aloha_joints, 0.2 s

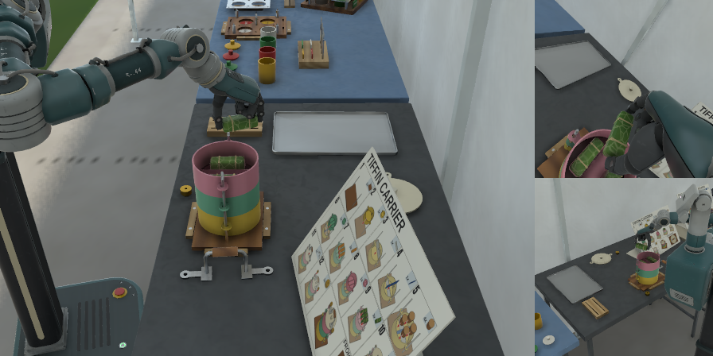R joints 48 86 -48 121 72 -55 37, 480 -300 249, 0 13 -99, 100 7 1, 48, tips 15 4 125, 15 90 125, 6 45 63, -10 42 56, -22 42 51. Torso joints 773. Base. Camera 290 -1372 867, 18 80 -58, 97 -23 -1
[0.833, 1.500, -0.845, 2.106, 1.261, -0.968, 0.645, 0.50, 0.015, 0.004, 0.125, 0.015, 0.090, 0.125, 0.006, 0.045, 0.063, -0.010, 0.042, 0.056, -0.022, 0.042, 0.051, 0.773, 0.000, 0.000, 0.000]

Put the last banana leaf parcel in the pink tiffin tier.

[0.804, 1.534, -0.862, 2.135, 1.206, -0.928, 0.732, 0.34, 0.015, 0.014, 0.125, 0.016, 0.081, 0.126, 0.006, 0.045, 0.063, -0.011, 0.042, 0.056, -0.021, 0.042, 0.051, 0.773, 0.000, 0.000, 0.000]
